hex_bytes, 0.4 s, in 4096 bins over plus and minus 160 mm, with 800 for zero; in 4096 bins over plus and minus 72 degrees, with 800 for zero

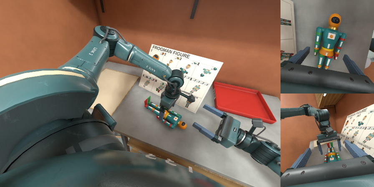R 255 376 258, -75 -7 66, 66 0 75, 110. L 145 469 353, 1 100 -1, -65 0 -76, 110. Base. Head 47 44. Camera 526, 0 69 72, 100 0 0

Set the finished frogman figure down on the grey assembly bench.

80080080080080080000080C8094927FA80C800000800800800800800
